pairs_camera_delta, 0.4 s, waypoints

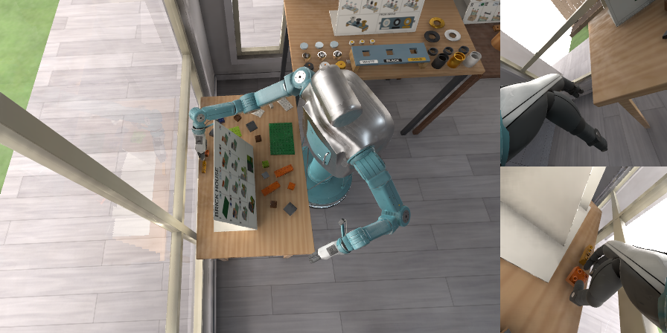R -239 -71 1448, 2 37 93, -9 92 -37, 15, tips 18 25 107, 17 68 108, 6 43 74. L 323 385 1239, 2 37 93, 89 -44 15, 96, tips 15 12 123, 21 -106 124, 4 -106 125. Base. Camera 1332, -2 -37 -93

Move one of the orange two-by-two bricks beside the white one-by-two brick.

R: position x=+0 y=+2 z=+4 rotation rx=+0.0 ry=+0.1 rz=+0.0 grip=-2 thumb thumb_x=+0 thumb_y=+3 thumb_z=+0 index index_x=+0 index_y=-3 index_z=+0 middle middle_x=+0 middle_y=+0 middle_z=+0 | L: position x=+0 y=+0 z=+0 rotation rx=-0.1 ry=-0.1 rz=+0.0 | base forward=+0 left=+0 turn_left=+0.0
